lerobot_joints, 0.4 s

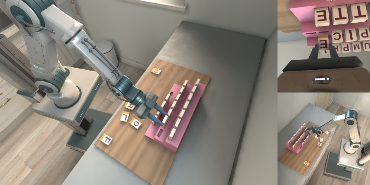R joints -11 22 -12 127 23 -23 -9, 629 -33 133, 79 -19 -58, 24 97 1, 35. Torso joints 512. Base. Camera 670 -281 718, -26 50 -83, 95 30 -11
{"j1.pos": -11.4, "j2.pos": 22.4, "j3.pos": -11.5, "j4.pos": 126.6, "j5.pos": 22.8, "j6.pos": -23.5, "j7.pos": -8.6, "grip.pos": 32, "t1.pos": 512.3, "forward.pos": 0.0, "left.pos": 0.0, "turn_left.pos": 0.0}

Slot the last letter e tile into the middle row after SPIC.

{"j1.pos": -11.2, "j2.pos": 23.9, "j3.pos": -10.8, "j4.pos": 126.7, "j5.pos": 22.5, "j6.pos": -25.1, "j7.pos": -7.7, "grip.pos": 23, "t1.pos": 512.3, "forward.pos": 0.0, "left.pos": 0.0, "turn_left.pos": 0.0}
